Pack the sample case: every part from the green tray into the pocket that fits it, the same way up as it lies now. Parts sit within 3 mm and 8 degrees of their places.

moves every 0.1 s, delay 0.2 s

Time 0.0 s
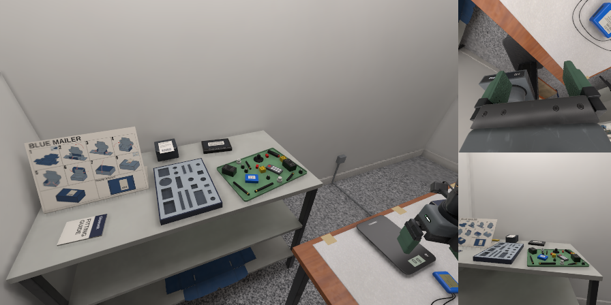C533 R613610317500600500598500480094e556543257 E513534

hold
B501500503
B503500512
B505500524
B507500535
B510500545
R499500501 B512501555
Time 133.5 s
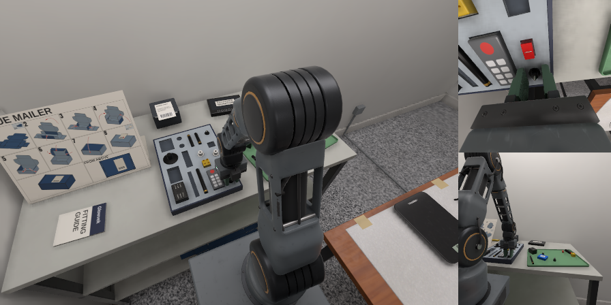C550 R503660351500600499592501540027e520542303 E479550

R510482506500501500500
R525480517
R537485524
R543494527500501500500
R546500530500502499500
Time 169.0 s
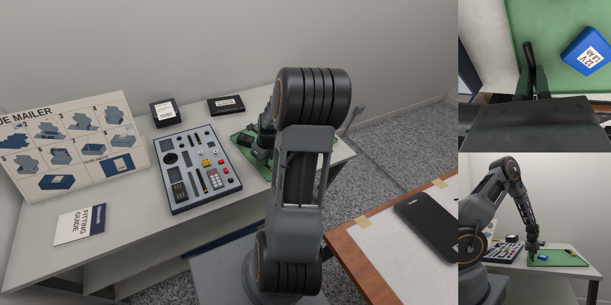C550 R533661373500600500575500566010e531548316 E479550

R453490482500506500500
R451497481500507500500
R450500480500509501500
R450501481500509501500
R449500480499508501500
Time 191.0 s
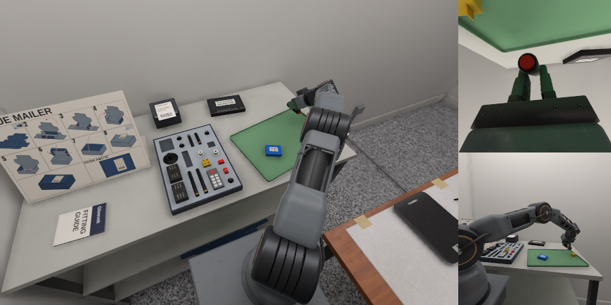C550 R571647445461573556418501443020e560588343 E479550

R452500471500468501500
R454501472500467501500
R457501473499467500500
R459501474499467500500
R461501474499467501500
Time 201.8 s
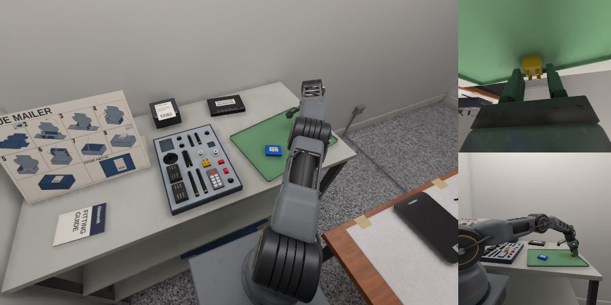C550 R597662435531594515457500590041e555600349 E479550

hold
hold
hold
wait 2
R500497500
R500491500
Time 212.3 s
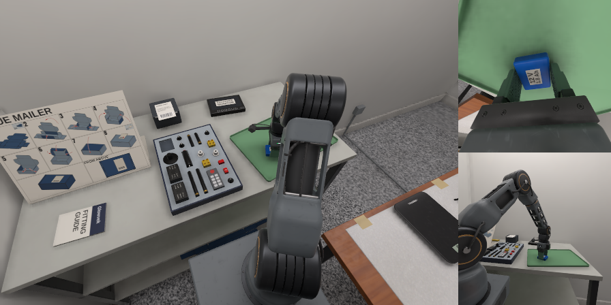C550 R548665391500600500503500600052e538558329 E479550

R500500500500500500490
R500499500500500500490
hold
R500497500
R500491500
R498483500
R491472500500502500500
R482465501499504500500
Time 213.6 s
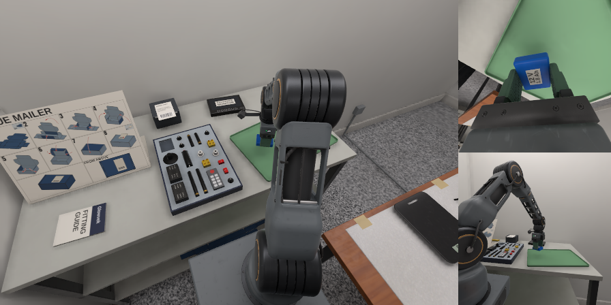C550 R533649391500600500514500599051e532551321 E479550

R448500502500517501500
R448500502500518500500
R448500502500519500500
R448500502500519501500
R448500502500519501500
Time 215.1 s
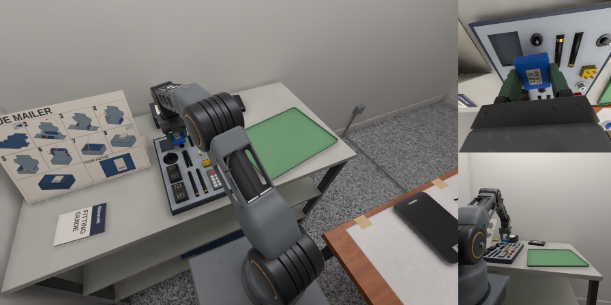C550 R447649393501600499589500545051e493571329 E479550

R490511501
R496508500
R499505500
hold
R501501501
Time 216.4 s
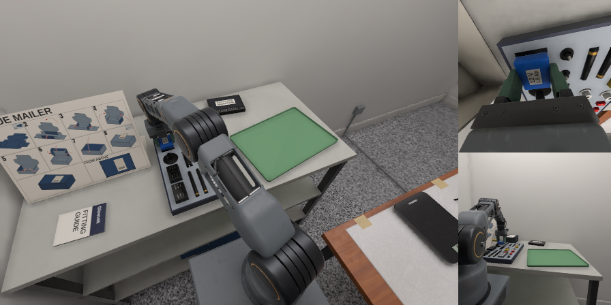C550 R436656394501600499592500540051e486581331 E479550

R500505500
R500505499
R500505499
R500505500
R500506500
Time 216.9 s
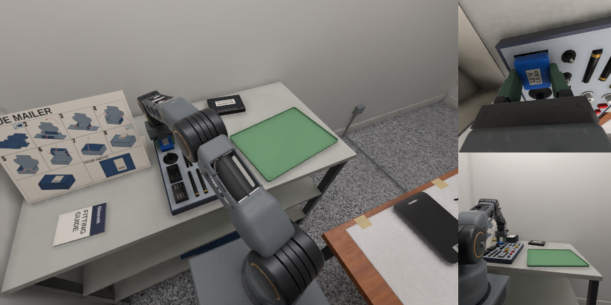C550 R436658393501600500592500540051e486582331 E479550

R500505500
hold
hold
R500500500500500500510
R500500500500500500509
hold
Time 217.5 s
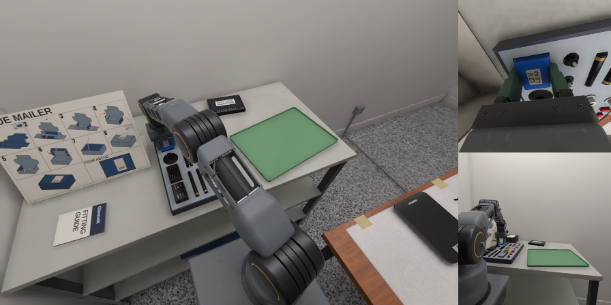C550 R436660393501600500592500540051e486583332 E479550

hold
hold
hold
R501498500
R501494500
R500488500
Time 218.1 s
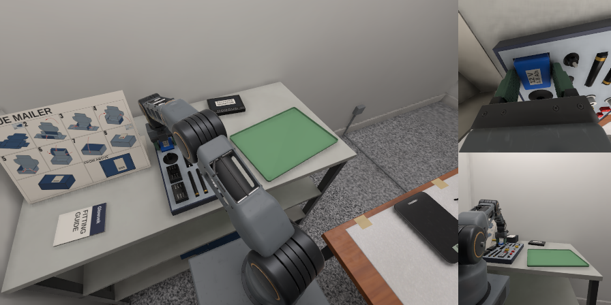C550 R436660393501600500592500540060e486583331 E479550

R500482500
R500481500
R500485500
R500492500
R500496500
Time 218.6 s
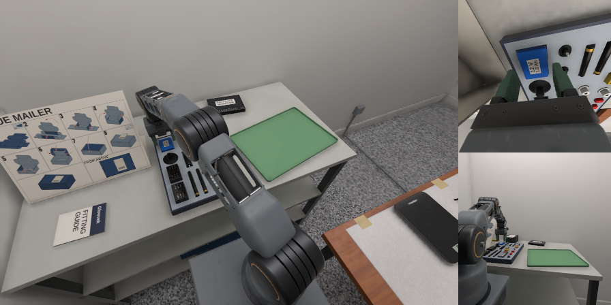C550 R436652394500600500592500540060e486580330 E479550

hold
hold
R500493501500500500534
R500484500
R504471497
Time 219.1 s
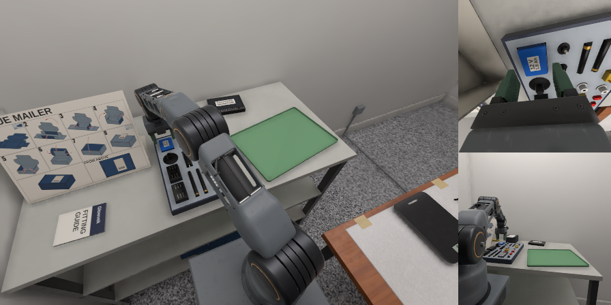C550 R436651393501600499592500540060e487579330 E479550

R510463493
R522467485
R533478477
R538489473
R538497472
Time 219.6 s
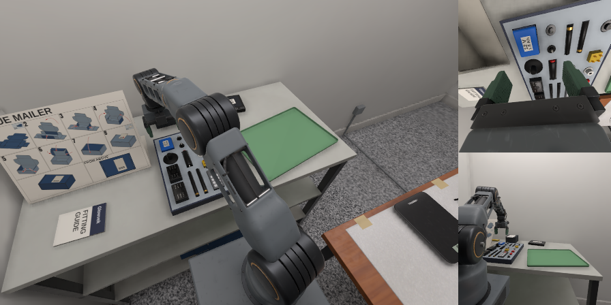C550 R443635389500600500592500540094e492568325 E479550

R532501477500500500500
R524502483
R516503489499500500500
R510504493
R505503497
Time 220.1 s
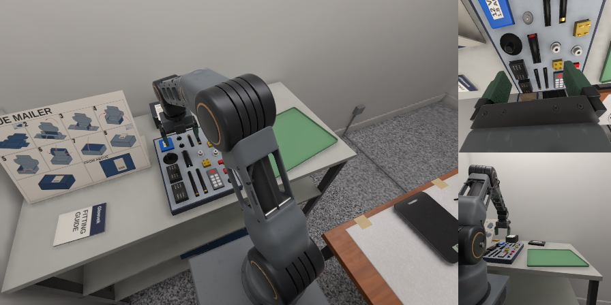C550 R460634377500600500592500540094e504551313 E479550

R502502498
hold
R500501500
hold
hold
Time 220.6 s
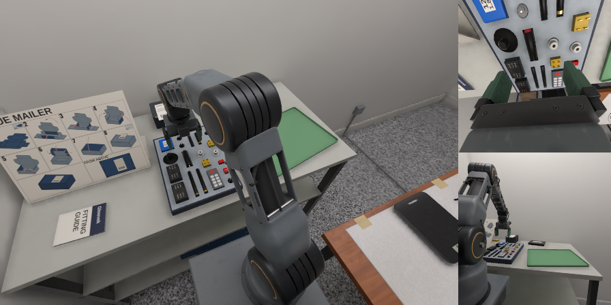C550 R462635375500600499592500540094e506550312 E479550

hold
hold
hold
hold
hold
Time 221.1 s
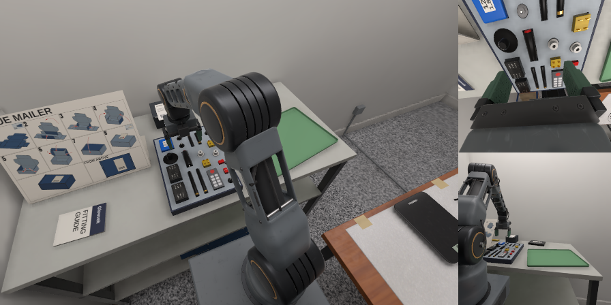C550 R462635375500600499592500540094e505550312 E479550

hold
hold
hold
hold
hold
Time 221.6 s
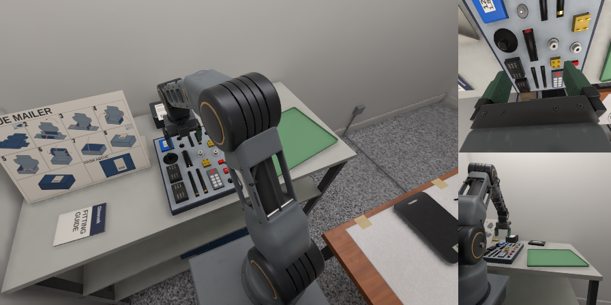C550 R462635375500600499592500540094e505550312 E479550

done
